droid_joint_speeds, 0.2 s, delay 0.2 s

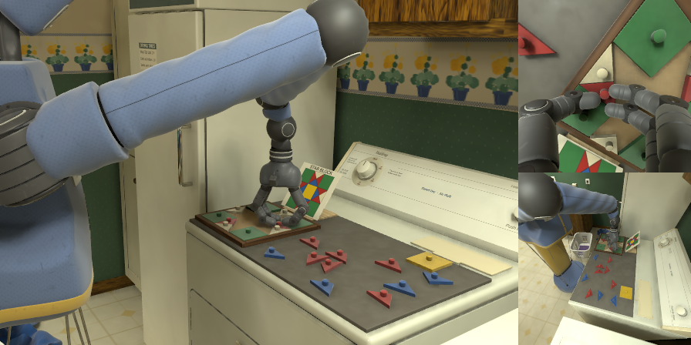R joints 113 11 -112 108 -67 16 45, 665 94 25, 0 0 -100, -78 63 0, 8, tips 0 -18 158, 15 15 160, -15 11 159. Torso joints 647. Base. Camera 153 -1168 523, 33 91 -25, 94 -33 1

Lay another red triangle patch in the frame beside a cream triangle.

[0.07, 0.02, 0.05, 0.00, -0.05, 0.08, -0.01, 0.82, 0.000, 0.005, 0.000, 0.000, 0.000, 0.000, 0.000, 0.002, 0.005, 0.000, 0.000, 0.000, 0.00]
